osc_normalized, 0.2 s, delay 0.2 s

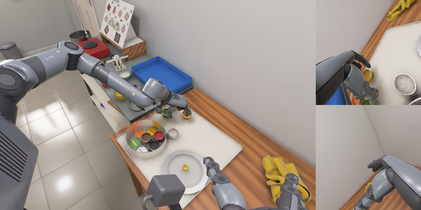R 563 -125 1261, 49 76 -43, 84 -55 -1, 96, tips 17 -13 122, 29 106 123, 6 107 125, -18 107 121. L 612 338 899, 5 12 -99, -100 5 -4, 41, tips 17 -7 123, 27 -85 125, 6 -44 75, -13 -40 66. Base. Camera 411 -214 1543, 13 70 -70, 97 -23 -5

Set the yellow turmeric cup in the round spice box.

[0.000, 0.000, 0.000, 0.000, 0.000, 0.000, -1.00, 0.000, 0.000, 0.000, 0.000, 0.000, 0.000, 0.000, 0.000, 0.000, 0.000, 0.000, 0.000, 0.114, 0.080, -0.020, 0.067, 0.004, -0.066, 0.14, 0.000, 0.000, 0.000, 0.000, 0.000, 0.000, 0.000, 0.000, 0.000, 0.000, 0.000, 0.000, 0.000, 0.000, 0.000]
